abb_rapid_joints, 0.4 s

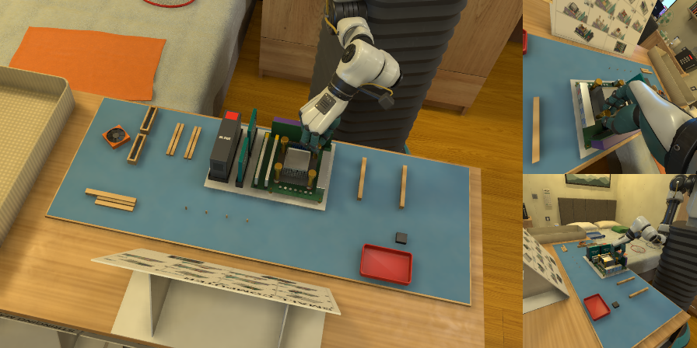R joints 10 -1 103 -32 -91 53, 444 -310 99, 1 0 -100, 51 -86 0, 9, tips 15 34 124, 24 58 126, 6 57 126, -10 42 56, -22 41 51. Torso joints 454. Base. Camera 1174 -599 1113, -54 12 -83, 14 99 5
MoveAbsJ [10.1,-1.4,102.6,-32.4,-90.9,52.6], vmax, fine, tool0;
g_MoveTo 9.0;
Set_thumb [14.7,33.7,124.4];
Set_index [23.7,58.4,125.7];
Set_middle [5.7,57.0,125.7];
Set_ring [-9.6,41.9,56.5];
Set_little [-21.6,40.8,51.3];
Set_torso [454.1];
Set_base [0.0,0.0,0.0];

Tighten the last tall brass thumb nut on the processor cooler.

MoveAbsJ [21.9,-4.1,84.5,-42.8,-109.9,89.1], vmax, fine, tool0;
g_MoveTo 0.0;
Set_thumb [16.6,49.7,119.4];
Set_index [22.0,49.8,122.7];
Set_middle [5.4,49.0,121.7];
Set_ring [-10.2,42.4,56.0];
Set_little [-21.4,41.3,50.9];
Set_base [0.1,0.2,0.0];
